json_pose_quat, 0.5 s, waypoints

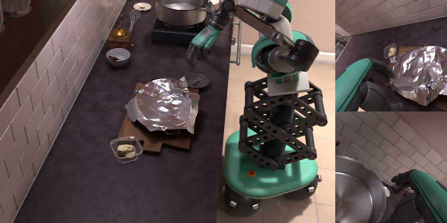R 458 -220 286, 35 -6 -94, 92 -16 35, 96, tips 15 -12 123, 21 106 124, 4 106 125, -13 107 122, -28 104 102. L 393 499 256, 0 -1 -100, -68 -73 1, 54, tips 15 -12 125, 24 -82 125, 6 -82 126, -10 -40 66, -22 -39 59. Camera 314 1981 1176, 10 -78 -62, -99 -15 3
{"right": {"position": [0.458, -0.220, 0.286], "rotation": [0.136, 0.752, 0.634, 0.117], "gripper": 0.096, "thumb": [0.015, -0.012, 0.123], "index": [0.021, 0.106, 0.124], "middle": [0.004, 0.106, 0.125], "ring": [-0.013, 0.107, 0.122], "little": [-0.028, 0.104, 0.102]}, "left": {"position": [0.393, 0.499, 0.256], "rotation": [0.004, 0.931, -0.364, -0.001], "gripper": 0.054, "thumb": [0.015, -0.012, 0.125], "index": [0.024, -0.082, 0.125], "middle": [0.006, -0.082, 0.126], "ring": [-0.010, -0.040, 0.066], "little": [-0.022, -0.039, 0.059]}}

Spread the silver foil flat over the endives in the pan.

{"done": true}
